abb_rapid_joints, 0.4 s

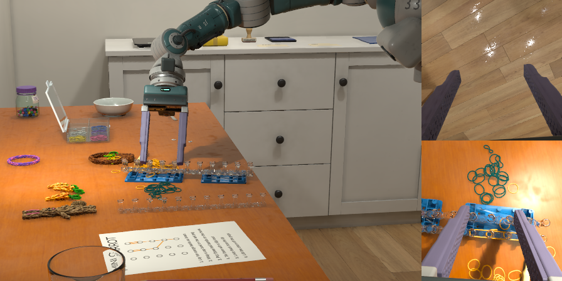R joints 76 47 -99 41 -51 47 -59, 508 -338 41, 47 30 -83, 57 -82 2, 56. L joints 53 49 -51 80 67 -92 134, 392 300 40, 4 -4 -100, -92 -38 -2, 80. Torso joints 478. Camera 1454 477 396, -78 -58 -25, -60 80 0
T_ROB_R: MoveAbsJ [76.2,46.9,-99.4,40.5,-51.4,46.7,-58.6], vmax, fine, tool0;
T_ROB_R: g_MoveTo 55.6;
T_ROB_L: MoveAbsJ [53.4,49.0,-50.5,79.7,66.5,-92.2,133.8], vmax, fine, tool0;
T_ROB_L: g_MoveTo 80.0;
Set_torso [478.0];

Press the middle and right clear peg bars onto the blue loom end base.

T_ROB_R: MoveAbsJ [75.4,46.7,-98.5,39.3,-50.5,47.0,-60.0], vmax, fine, tool0;
T_ROB_R: g_MoveTo 46.6;
